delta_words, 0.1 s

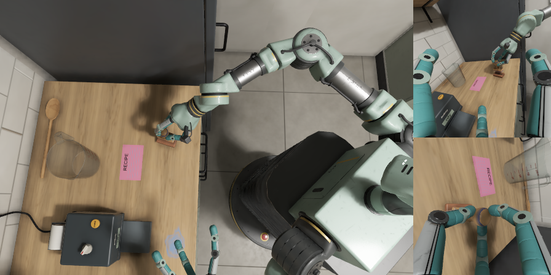R -140 862 211, -68 67 -29, -65 -36 66, 25, tips 0 -20 146, 18 10 147, -18 10 146. L -58 701 -110, -39 7 92, 89 -21 40, 142, tips 0 82 147, 71 -41 147, -71 -41 147. Camera 966, 0 98 22, 100 0 0

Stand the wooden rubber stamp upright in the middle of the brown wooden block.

R left 2 down 12 near 6 ccw 3 close 15t500513494i480489489m520489489 L right 0 tipaway 0
